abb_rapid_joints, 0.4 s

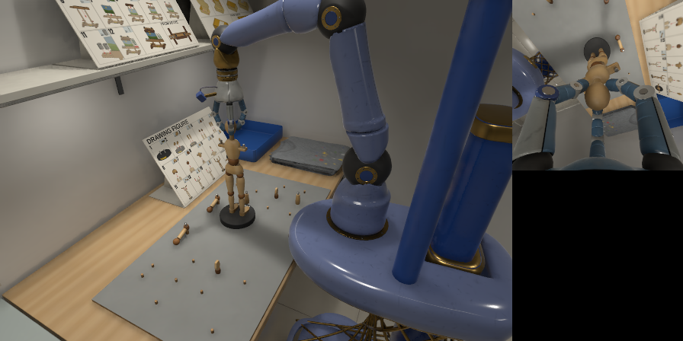R joints -6 11 -19 97 4 72 46, 470 -79 1161, 1 0 -100, 50 -87 0, 30, tips 0 -23 146, 20 11 146, -20 11 145. Torso joints 591. Base. Camera 44 690 1514, 35 -79 -50, -92 -40 -3
MoveAbsJ [-5.8,10.8,-19.4,97.4,3.9,72.0,45.7], vmax, fine, tool0;
g_MoveTo 30.0;
Set_thumb [0.0,-23.3,145.7];
Set_index [19.8,10.9,145.9];
Set_middle [-20.1,11.3,145.4];
Set_torso [590.5];
Set_base [0.0,0.0,0.0];

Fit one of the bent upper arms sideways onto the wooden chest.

MoveAbsJ [-5.8,10.0,-19.4,93.5,3.6,76.6,46.1], vmax, fine, tool0;
g_MoveTo 46.6;
Set_thumb [0.0,-31.2,146.8];
Set_index [27.2,15.2,145.6];
Set_middle [-27.5,16.1,146.1];
